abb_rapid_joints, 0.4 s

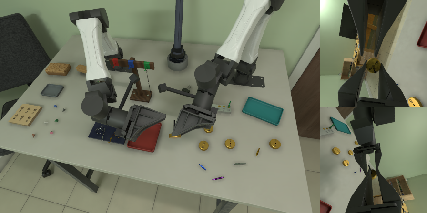R joints 22 29 101 -19 26 90, 439 39 186, 5 99 -16, 33 13 94, 16. L joints 28 -1 138 -27 105 104, 470 84 153, 92 -20 -34, -36 -7 -93, 34. Camera 752 154 671, -57 -21 -80, -24 97 -8
T_ROB_R: MoveAbsJ [22.0,29.2,100.7,-19.4,26.4,90.2], vmax, fine, tool0;
T_ROB_R: g_MoveTo 16.1;
T_ROB_L: MoveAbsJ [28.2,-1.0,138.1,-26.6,105.3,103.9], vmax, fine, tool0;
T_ROB_L: g_MoveTo 34.0;

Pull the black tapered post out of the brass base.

T_ROB_R: MoveAbsJ [24.4,36.4,99.7,-32.9,27.6,99.0], vmax, fine, tool0;
T_ROB_L: g_MoveTo 23.9;
